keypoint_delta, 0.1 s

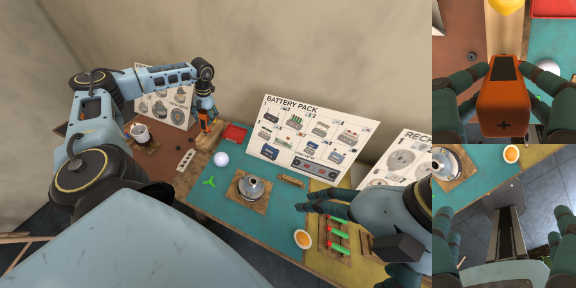R 210 279 35, 0 100 0, 55 0 -83, 112, tips 19 -66 131, 19 66 131, -19 66 131, -19 -66 131. L -50 441 511, -1 100 0, 90 1 -44, 32, tips 19 24 129, 19 -24 130, -19 -25 130, -19 26 130. Base. Head 41 50. Camera 616, 0 77 64, 100 0 0

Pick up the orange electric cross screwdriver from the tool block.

R500500501500500500500500500t500500500i500500500m500500500r500500500 L501496501487499506513499493t499475489i500542476m500542476r500456476 B500500500 E499500
